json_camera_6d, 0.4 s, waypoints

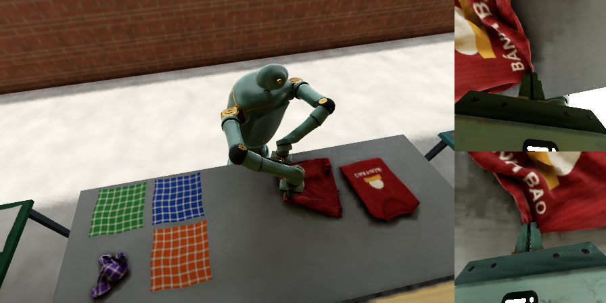R 327 239 1202, 3 62 78, 98 12 -13, 4. L 303 97 1313, 4 62 78, -95 -22 23, 2. Base. Camera 1955, -4 -62 -78
{"right": {"position": [0.327, 0.239, 1.202], "rotation": [0.177, -0.771, 0.612, 0.984, 0.122, -0.130], "gripper": 0.004}, "left": {"position": [0.303, 0.097, 1.313], "rotation": [-0.316, 0.752, -0.578, -0.948, -0.225, 0.226], "gripper": 0.002}, "base": [0.000, 0.000, 0.000]}

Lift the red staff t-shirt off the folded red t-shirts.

{"right": {"position": [0.328, 0.238, 1.202], "rotation": [0.176, -0.770, 0.613, 0.984, 0.122, -0.129], "gripper": 0.006}, "left": {"position": [0.304, 0.096, 1.312], "rotation": [-0.316, 0.750, -0.581, -0.948, -0.226, 0.225], "gripper": 0.000}, "base": [-0.004, -0.028, 0.023]}
